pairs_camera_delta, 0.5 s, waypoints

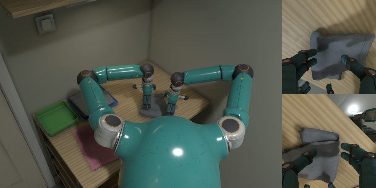R 158 85 1328, -10 67 73, -11 72 -68, 52, tips 0 -35 146, 12 34 147, -12 34 147. L 44 43 1352, 6 69 72, 16 -72 68, 52, tips 0 36 146, 12 -34 146, -12 -34 146. Base. Camera 1820, 4 -74 -67

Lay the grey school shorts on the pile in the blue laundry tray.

R: position x=-15 y=+28 z=+3 rotation rx=+1.3 ry=+1.7 rz=+2.3 grip=+1 thumb thumb_x=+0 thumb_y=+0 thumb_z=+0 index index_x=+0 index_y=+0 index_z=+0 middle middle_x=+0 middle_y=+0 middle_z=+0 | L: position x=-19 y=+50 z=-9 rotation rx=+1.3 ry=+0.1 rz=-0.1 grip=-1 thumb thumb_x=+0 thumb_y=+0 thumb_z=+0 index index_x=+0 index_y=+0 index_z=+0 middle middle_x=+0 middle_y=-1 middle_z=+0 | base forward=+0 left=+0 turn_left=+0.0
